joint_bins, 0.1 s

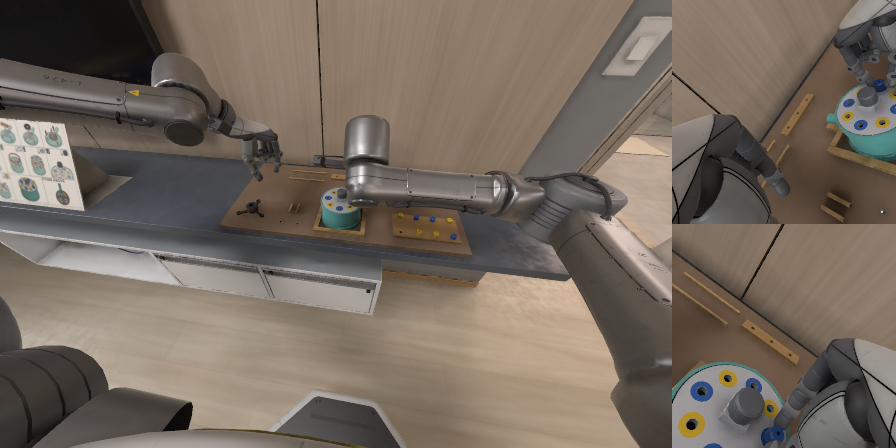R joints 77 31 -67 116 46 -101 94, 614 32 103, 3 0 -100, 100 -2 3, 4, tips 16 36 134, 17 65 136, 7 48 72, -11 46 63. L joints 112 86 -110 127 83 -39 38, 596 260 169, 0 -1 -100, -85 52 0, 19, tips 14 -26 134, 16 -75 135, 7 -47 80, -11 -43 72. Torso joints 540. Base. Head 9 45. Camera 135 14 480, 69 11 -71, 15 -99 0

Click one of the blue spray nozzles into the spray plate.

128 128 128 128 128 128 128 13 128 128 128 128 128 128 128 128 128 128 128 128 128 128 128 128 128 128 128 46 128 128 128 128 128 128 128 128 128 128 128 128 128 128 128 128 128 128
